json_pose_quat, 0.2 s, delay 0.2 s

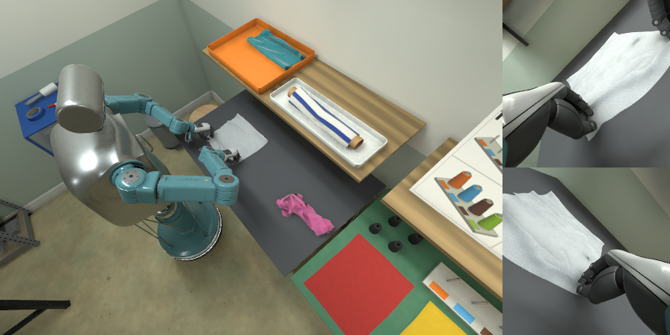R 451 -129 15, 2 0 -100, 100 0 2, 0, tips 17 42 123, 22 55 125, 4 50 123. L 436 101 15, 7 0 -100, -100 0 -7, 10, tips 15 -37 124, 21 -63 126, 4 -60 126. Base. Camera 250 -797 1073, 20 47 -86, 80 -59 -13
{"right": {"position": [0.451, -0.129, 0.015], "rotation": [0.006, 0.708, 0.706, 0.007], "gripper": 0.000, "thumb": [0.017, 0.042, 0.123], "index": [0.022, 0.055, 0.125], "middle": [0.004, 0.050, 0.123]}, "left": {"position": [0.436, 0.101, 0.015], "rotation": [0.024, -0.707, 0.707, -0.026], "gripper": 0.010, "thumb": [0.015, -0.037, 0.124], "index": [0.021, -0.063, 0.126], "middle": [0.004, -0.060, 0.126]}, "base": [0.000, 0.000, 0.000]}

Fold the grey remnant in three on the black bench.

{"right": {"position": [0.451, -0.129, 0.014], "thumb": [0.019, 0.069, 0.109], "index": [0.020, 0.036, 0.116], "middle": [0.004, 0.046, 0.120]}, "left": {"position": [0.438, 0.101, 0.014], "rotation": [0.066, -0.704, 0.704, -0.067], "gripper": 0.024, "thumb": [0.015, -0.024, 0.125], "index": [0.021, -0.063, 0.125], "middle": [0.004, -0.063, 0.126]}}
